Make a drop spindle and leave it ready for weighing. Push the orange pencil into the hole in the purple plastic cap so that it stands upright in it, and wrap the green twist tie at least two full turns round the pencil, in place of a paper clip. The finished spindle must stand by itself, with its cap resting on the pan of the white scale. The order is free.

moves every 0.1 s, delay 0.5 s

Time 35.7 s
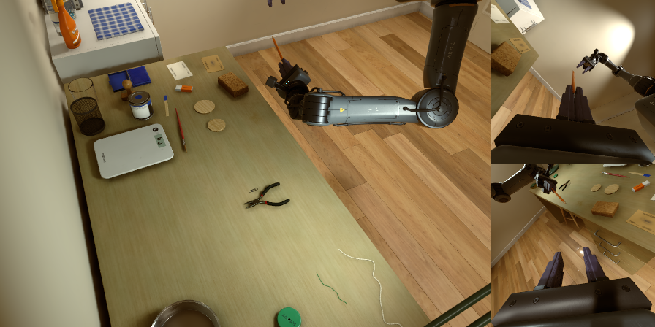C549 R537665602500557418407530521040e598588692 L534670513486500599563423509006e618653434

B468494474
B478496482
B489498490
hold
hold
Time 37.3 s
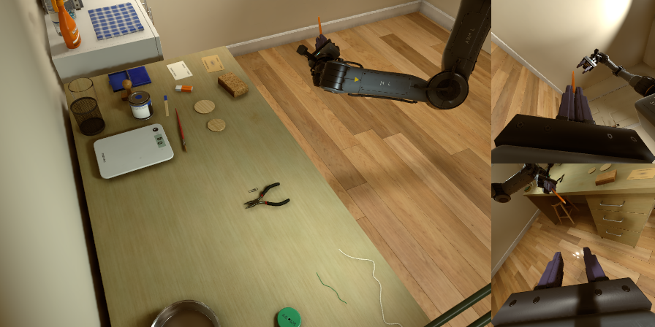C549 R585665629483557420413530540040e662588705 L564670542506500600564423496006e629653448

R500525500e498522500 L500526500e499520501
R500523500e498520500 L500523500e499520501
R500519500e500519500 L500519500e500520500
R501521500e500520500 L500521500e500520500
R500520500e500520500 L501520500e500520500
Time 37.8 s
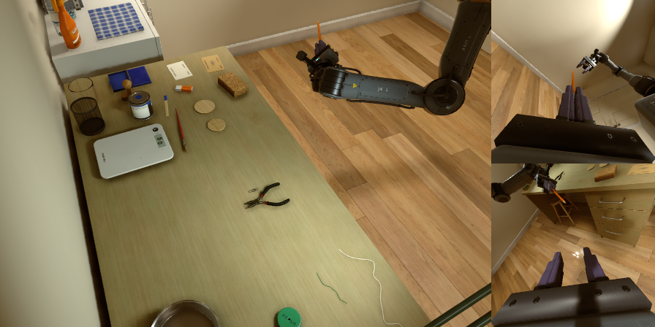C549 R585674629483557420413530540040e662597705 L564679542506500600564423496006e629662448

R500520500e500520500 L500519500e500519500
R500519500e500519500 L500519500e500519500
R500518500e500519500 L500518500e500519500
R500518500e500519500 L500518500e500519500
R500519500e500519500 L500520500e500519500
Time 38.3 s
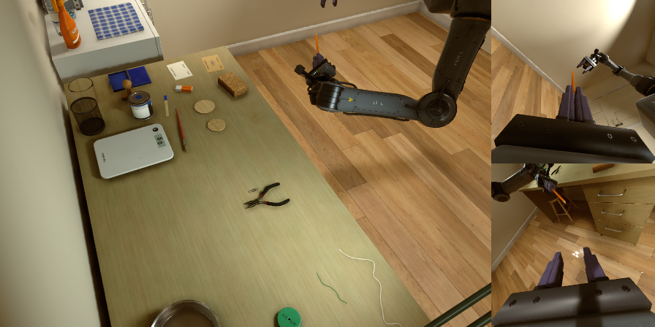C549 R585686629483557420413530540040e662608705 L564690542506500600564423496006e629673448

R500519500e500519500 L500519500e500519500
R500518500e500519500 L500518500e500519500
R500519500e500519500 L500519500e500519500
R500519500e500519500 L500518500e500519500
R500519500e500519500 L500518500e500519500
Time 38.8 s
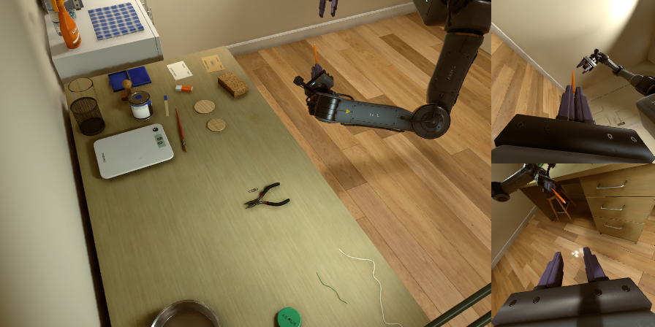C549 R585696629483557420413530540040e662619705 L564701542506500600564423496006e629684448

R500519500e500519500 L500519500e500519500
R500518500e500518500 L500519500e500519500
R500518500e500518500 L500519500e500519500
R500518500e500519500 L500518500e500519499
R500519500e500520500 L500519500e500520499
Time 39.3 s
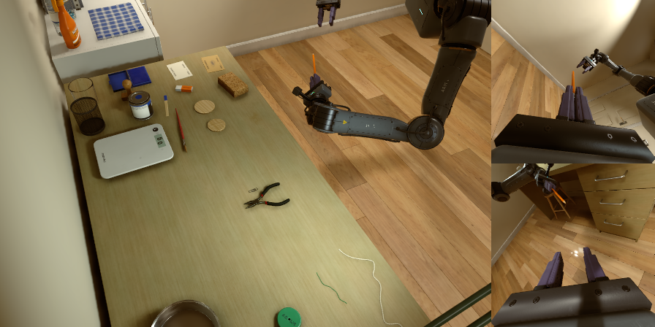C549 R585707629483557420413530540040e662630705 L564711542506500600564423496006e629694448

R500519500e501520500 L500519500e500521500
R500517500e502519500 L500516500e501520500
R500512500e502516500 L500512501e501517499
R500507500e501510500 L500508500e500510499
hold
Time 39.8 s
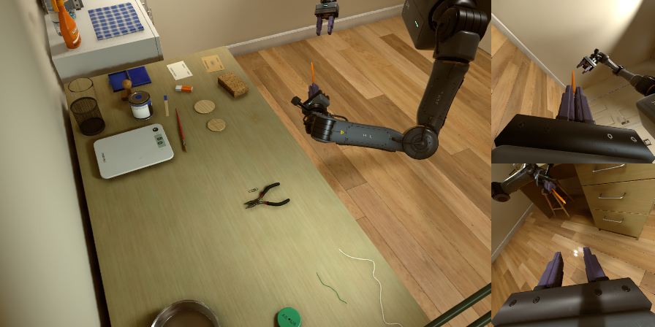C549 R585717629483557420413530540040e662640705 L564722542506500600564423496006e629705448

hold
hold
R500501500
hold
R500501500 L500501500
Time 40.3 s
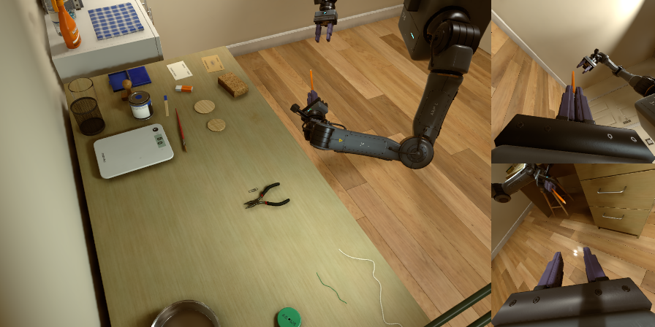C549 R585724629483557420413531540040e663647705 L564729542506500600564423496006e629712448

R500503500e500503500 L500503500e500504501
R500508500e500508500 L500507500e500508501
R500512500e500513500 L500512500e500513500
R500516500e500517500 L500517500e500517500
R500521500e499519500 L500521500e500519500
R500525500e498521500 L500524500e499520500
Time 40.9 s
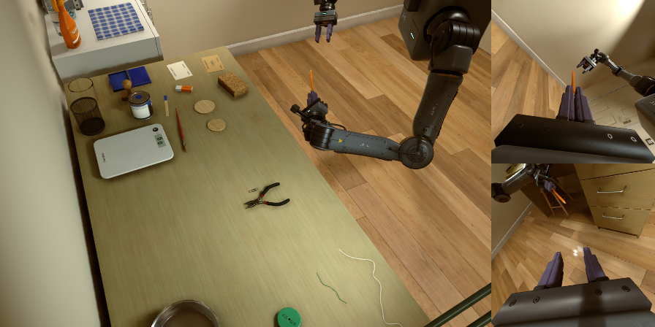C549 R585725629483557420413530540040e662648705 L564729542506500600564423496006e629713448

R500525499e498522500 L500525500e499521500
R500523499e499522500 L500523500e500521500
R501521500e500521500 L500521500e500520500
R500520501e500520500 L500520500e500520500
R500521501e500520500 L500521501e500520500
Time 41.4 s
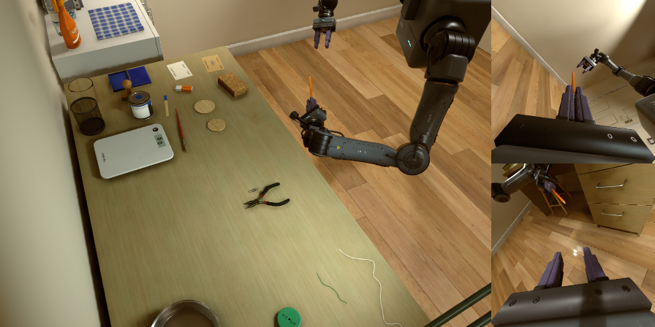C549 R585735629483557420413530540040e662657705 L564740542506500600564423496006e629722448

R500520500e500520500 L500520501e500520500
R500519500e500520500 L500519500e500520500
R500519500e500520500 L500519499e500520500
R500520500e500520500 L500520500e500520500
R500520500e500520500 L500519500e500520500
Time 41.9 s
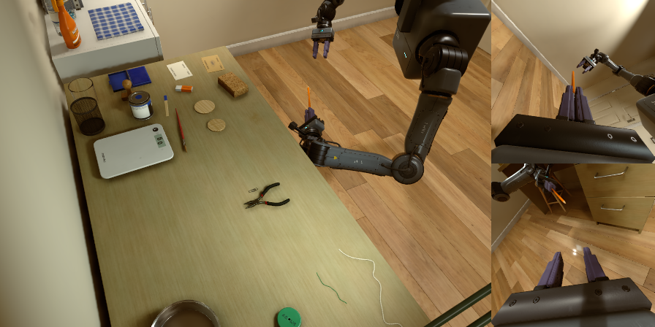C549 R585748629483557420413531540040e662669705 L564752542506500600564423496006e629734448

R500520500e500520500 L500520500e500520500
R500519500e500519500 L500519500e500520500
R500519500e500519500 L500519500e500520500
R500519500e501520500 L500519500e500520500
R500520500e500521500 L500521500e500520500
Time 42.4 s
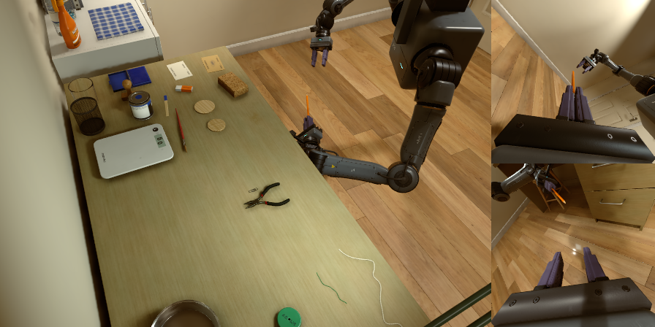C549 R585759629483557420413530540040e662680705 L564763542506500600564423496006e629745448

R500521500e500520500 L500521500e500520500
R500520500e500520500 L500520500e500520500
R500519500e500520500 L500519500e500520500
R500519500e500520500 L500520500e500520500
R500519500e501519500 L500519500e501520500
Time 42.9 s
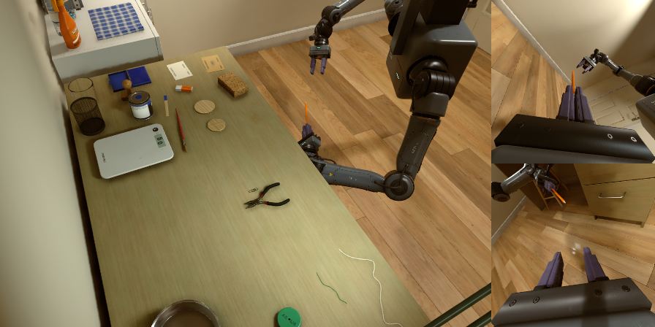C549 R585770629483557420413530540040e662692705 L564774542506500600564423496006e629756448

R500515500e502518500 L500514500e501520499
R500510500e502513500 L500509500e501515499
Re501507500 L500505500e500507500
hold
hold
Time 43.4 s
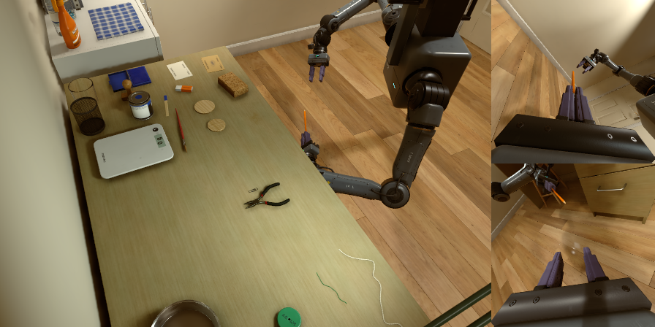C549 R585781629483557420413530540040e662703705 L563785542506500600564423496006e629767448

R500502500
hold
hold
L502506493497496500500
L504514483493489500500
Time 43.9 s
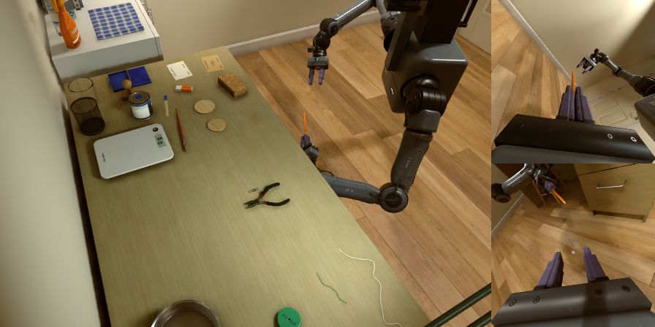C549 R585783629483557420413530540040e662706705 L564788542506500600564423496006e629771448

L507519476491486500500
L508520474491485499500
L506519474491484499500
L505519475490484500500
L505519475490485500500
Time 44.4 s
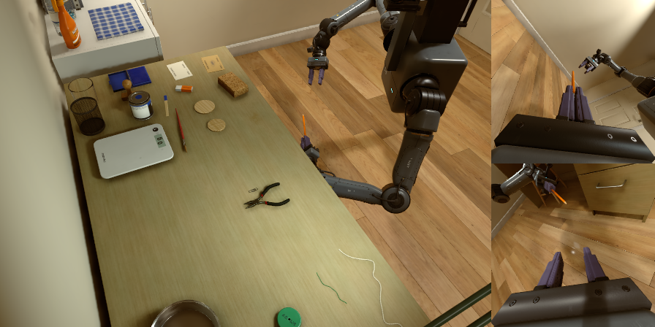C549 R584783630483557420413530540040e662706705 L564791539499505600564423505006e636771445

L506519475491485500500e540493499
L506520474490485500500e539494502
L507520474490484500500
L506519473491484500500
L506518473491485500500
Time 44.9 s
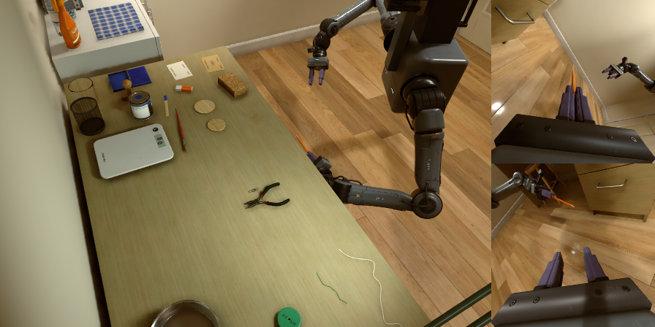C549 R585783629483557420413530540040e662706705 L568801524470523592557427537006e659767438

L506519473490485499500
L507519472490484499500
L507518472490484500500
L508518473490485500500
L506519472490485500500
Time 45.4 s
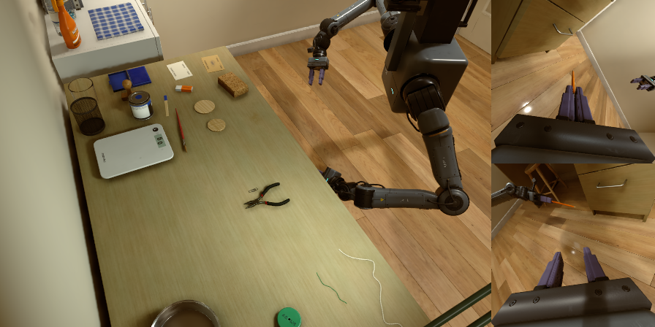C549 R585783629483557420413530540040e662706705 L571812509445539574542436565006e679762440

L503519471490485500500e521504523
L499520469490485499500
L495521468490485499500
L487521467490485499500
L479523465490485498500
